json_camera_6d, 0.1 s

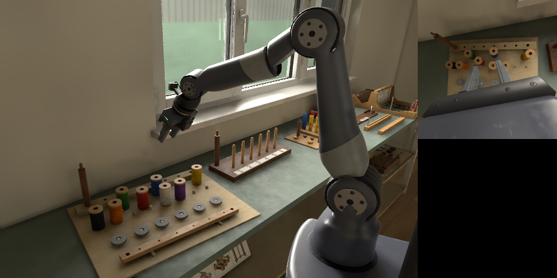R -132 -10 988, -44 63 64, 63 -30 72, 40. Base. Camera 649, 1 -92 -38
{"arm": {"position": [-0.132, -0.010, 0.988], "rotation": [-0.644, -0.719, 0.263, 0.628, -0.300, 0.718], "gripper": 0.040}, "base": [0.000, 0.000, 0.000]}

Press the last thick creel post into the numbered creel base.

{"arm": {"position": [-0.183, 0.009, 0.977], "rotation": [-0.660, -0.721, 0.212, 0.579, -0.309, 0.754], "gripper": 0.040}, "base": [0.000, 0.000, 0.000]}
